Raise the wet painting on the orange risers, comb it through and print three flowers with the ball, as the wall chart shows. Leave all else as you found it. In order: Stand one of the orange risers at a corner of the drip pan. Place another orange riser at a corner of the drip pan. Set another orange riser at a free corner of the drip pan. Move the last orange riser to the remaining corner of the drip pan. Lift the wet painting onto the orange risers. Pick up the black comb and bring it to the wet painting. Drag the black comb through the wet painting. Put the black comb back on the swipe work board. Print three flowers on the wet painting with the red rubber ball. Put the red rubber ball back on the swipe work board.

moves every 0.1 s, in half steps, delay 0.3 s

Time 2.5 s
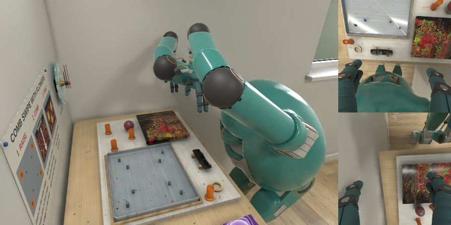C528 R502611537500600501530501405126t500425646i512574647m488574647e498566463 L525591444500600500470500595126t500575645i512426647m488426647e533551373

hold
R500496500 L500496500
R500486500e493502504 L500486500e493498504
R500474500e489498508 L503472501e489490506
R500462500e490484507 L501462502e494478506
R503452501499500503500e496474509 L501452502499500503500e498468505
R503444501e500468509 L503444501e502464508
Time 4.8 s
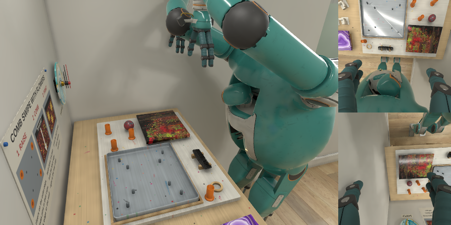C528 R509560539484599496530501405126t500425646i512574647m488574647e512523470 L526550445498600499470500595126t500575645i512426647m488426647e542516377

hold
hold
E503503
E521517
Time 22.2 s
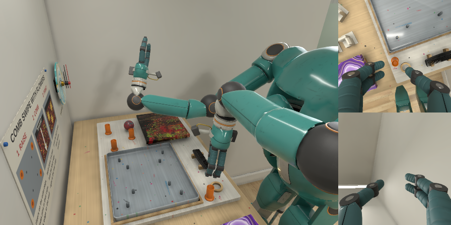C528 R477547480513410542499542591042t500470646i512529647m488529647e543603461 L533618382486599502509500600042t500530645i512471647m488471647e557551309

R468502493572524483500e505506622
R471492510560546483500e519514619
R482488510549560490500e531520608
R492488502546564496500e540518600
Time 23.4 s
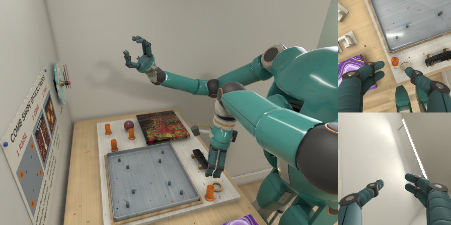C528 R466547462457434438560428535042t500470646i512529647m488529647e559607520 L533618383486599502509500600042t500530645i512471647m488471647e557551309

R475498467513522477500e490478508
R469510462520524477500e484474501
R467522458526524478500e479472498
R468530456533522481500e474470495
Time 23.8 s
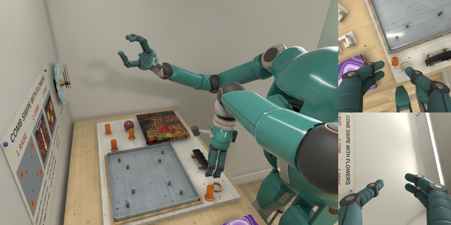C528 R461546456437449442551416519042t500470646i512529647m488529647e559603524 L533617383486599501509500600042t500530645i512471647m488471647e557551309

R472540455539520480500e472470492
R479542457543518481500e474468491
R487546460545514482500e474466491
R494550464547510482500e476466491
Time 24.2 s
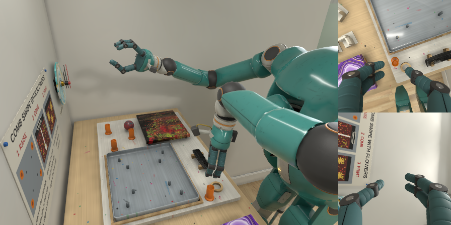C528 R454553446421474444537408490042t500470646i512529647m488529647e553597522 L533618383486599501509500600042t500530645i512471647m488471647e557551309

R500556469549508481500e478466492
R507552474550504483500e480466492
R514554479550502483500e480468492
R519552486550500483500e482470492
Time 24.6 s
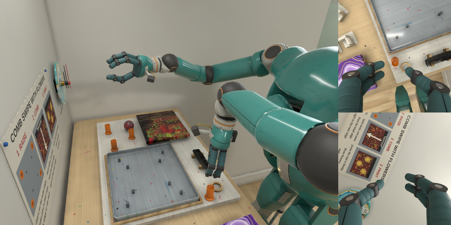C528 R452564439416502446524412459042t500470646i512529647m488529647e549592521 L533618383486599501509500600042t500530645i512471647m488471647e557551309

R523550491548498484500e484472493
R524544497546496486500e486470493
R525544501544494487500e488474492
R528538504542494485500e488474492
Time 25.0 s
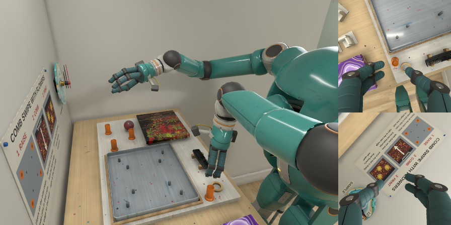C528 R457578435418535454513434426042t500470646i512529647m488529647e544584518 L533617383486599501509500600042t500530645i512471647m488471647e557551309

R528538508540494485500e489476494
R529532510538492488500e491478494
R527526511534492489500e491480494
R525522513532492489500e492482493
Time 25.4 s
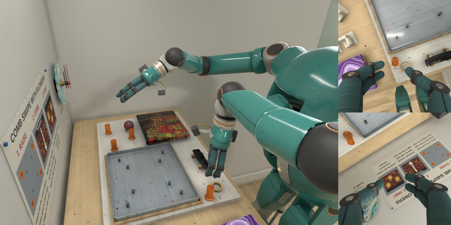C528 R463587436425557465512460409042t500470646i512529647m488529647e542578517 L533618383486599502509500600042t500530645i512471647m488471647e557551309

R523522513529492490500
R521516512525494491500
R519514512523494491500
R517510513519494492500
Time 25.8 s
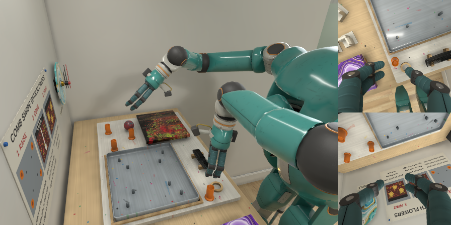C528 R470593439433570476516483403042t500470646i512529647m488529647e540574516 L533617382486599501509500600042t500530645i512471647m488471647e557551309

R515506511515496495500
R512506508513498495500
R507506505509498496500
R504502501503498497500
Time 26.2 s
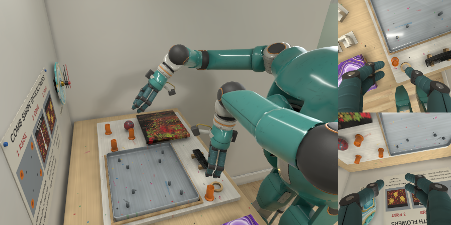C528 R474595442438576484520496402042t500470646i512529647m488529647e539571516 L533618383486599502509500600042t500530645i512471647m488471647e557551309

R502500502
hold
hold
R490510500
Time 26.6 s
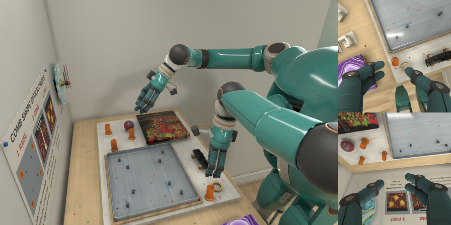C528 R475596443439578487521500402042t500470646i512529647m488529647e539570516 L533618383486599502509500600042t500530645i512471647m488471647e557551309

R476522503
R463538508502500500500 L500500500
R451548510
R441556510
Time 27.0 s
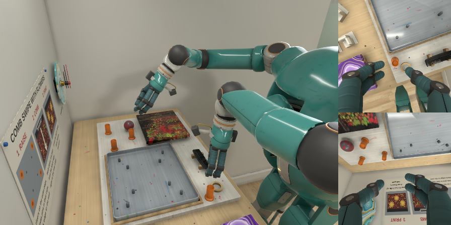C528 R472598443439578487521499402042t500470646i512529647m488529647e539571515 L533618382486599502509500600042t500530645i512471647m488471647e557551309

R437560511
R437562513
R439562513
R441556510
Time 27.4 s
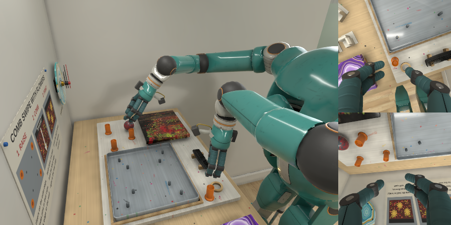C528 R460610445440579487521500402042t500470646i512529647m488529647e538576512 L533617383486599501509500600042t500530645i512471647m488471647e557551309

R449548509
R465534507
R478522505
R488510502
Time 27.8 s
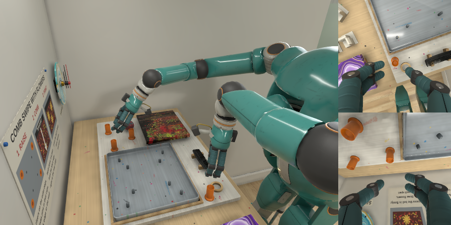C528 R447623448440579487521500402042t500470646i512529647m488529647e537581506 L533617383486599501509500600042t500530645i512471647m488471647e557551309

hold
hold
hold
R503516503
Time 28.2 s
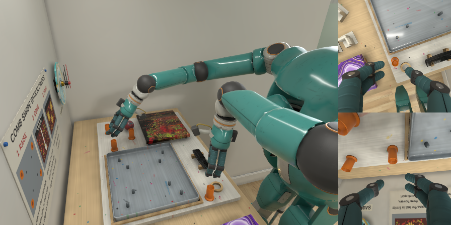C528 R444626449440579487521500402042t500470646i512529647m488529647e537582504 L533617383486599502509500600042t500530645i512471647m488471647e557551309

R505534505
R507548505
R507550505t500504500i500496500m500496500
R505546505t500505500i500495500m500495500
R501538504t500501500i500499500m500499500
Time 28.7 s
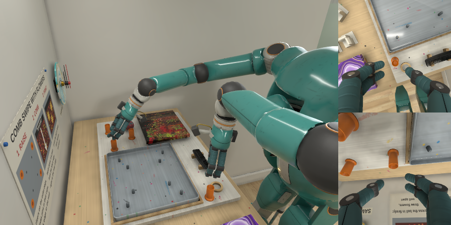C528 R445633449440579487521500402042t500470646i512529647m488529647e538585505 L533618383486599502509500600042t500530645i512471647m488471647e557551309

R500530500t500504499i500497499m500497499
R500526498502498500500t500501500i500499500m500499500
R500516500t500505499i500496499m500496499
R500504500500500500500t500507498i500494499m500494499
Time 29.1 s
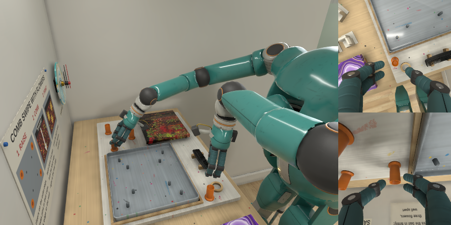C528 R446641450439579487521500402035t500473645i512525647m488525647e539589504 L533617383486599502509500600042t500530645i512471647m488471647e557551309

Rt500510497i500492498m500492498
Rt500501501i500498501m500498501
Rt500501502i500498501m500498501
Rt500495502i500498501m500503501
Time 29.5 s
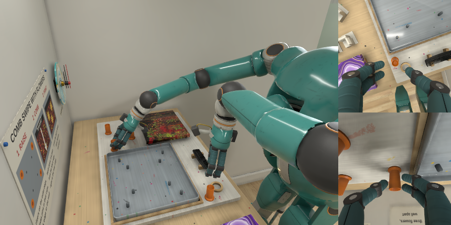C528 R446643450440579487521501402024t500479644i512521646m488521646e539590503 L533617383486599502509500600042t500530645i512471647m488471647e557551309

Ri500496500
Ri500496500
Rt500499500i500496500
Ri500496500
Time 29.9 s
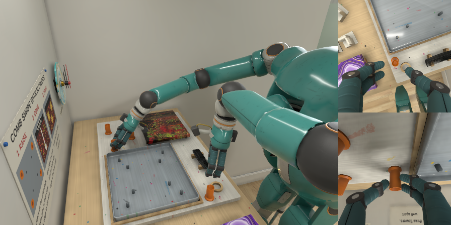C528 R446643450440579487521500402024t500478645i512517646m488521646e539590503 L533617383486599502509500600042t500530645i512471647m488471647e557551309

Ri500496500
Ri500495500
Rt500501500i500499500m500499500
Rt500506498i500498498m500496499
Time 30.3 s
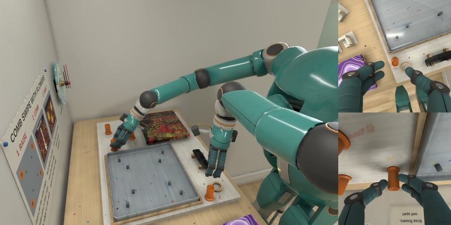C528 R446643450440579487521500402024t500477646i512513646m488522647e539590503 L533617383486599502509500600042t500530645i512471647m488471647e557551309

Rt500507498i500497498m500495499
Rt500505498m500497499
hold
Ri500495499m500499500
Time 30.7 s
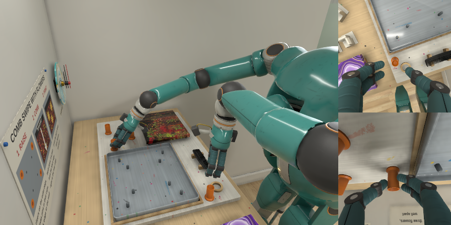C528 R446643450440579487521500402020t500479645i512513646m488519646e539590503 L533617383486599502509500600042t500530645i512471647m488471647e557551309

Rt500503500
Ri500494498
R500498500t500504499m500499500
R500484500t500505499i500493498m500498500
